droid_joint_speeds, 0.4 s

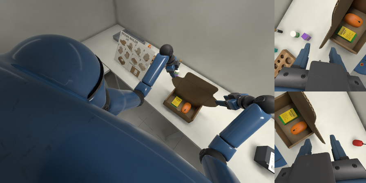R joints 2 26 100 21 -104 -63, 631 -161 251, 36 33 -87, 89 -39 22, 52. L joints 4 27 97 22 -102 -67, 638 175 239, 35 -34 -87, -90 -36 -23, 54. Torso joints 732. Base. Camera 80 44 841, 37 33 -87, 66 -75 0

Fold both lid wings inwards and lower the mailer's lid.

[0.04, 0.04, -0.15, 0.05, 0.08, -0.22, 0.45, -0.05, 0.04, -0.07, 0.02, 0.04, -0.08, 0.46, 0.000, 0.000, 0.000, 0.000]
